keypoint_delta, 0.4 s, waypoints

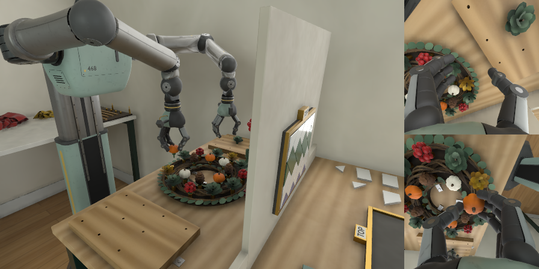R -108 345 807, 0 100 0, -93 0 36, 36, tips 0 -23 144, 23 18 145, 0 30 147, -23 19 145. L 116 364 1023, 0 100 -1, 97 0 24, 68, tips 0 42 145, 23 -40 146, 0 -44 147, -23 -40 147. Base. Camera 470, 0 34 94, 100 0 0

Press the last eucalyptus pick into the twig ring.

R533514531488499507515499496t500526489i500491497m500473492r500489497 L565505596495499500504499503t500501500i500499500m500503500r500500500 B500500500
